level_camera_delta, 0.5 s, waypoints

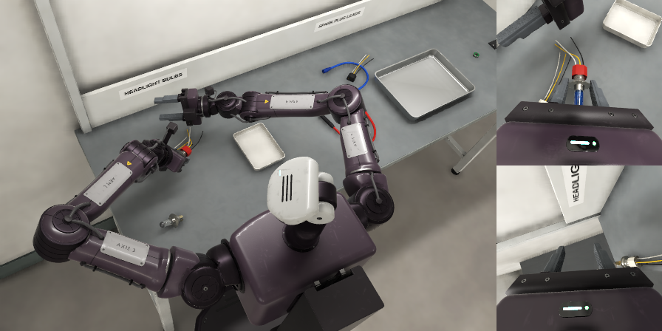R -160 1106 866, -98 19 0, 19 96 -20, 56. L -94 1178 744, 33 79 52, 82 3 -57, 41. Base. Camera 2110, 9 85 52, 99 -10 0

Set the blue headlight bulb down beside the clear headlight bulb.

R500500500 L496554478500500500486 B500500500
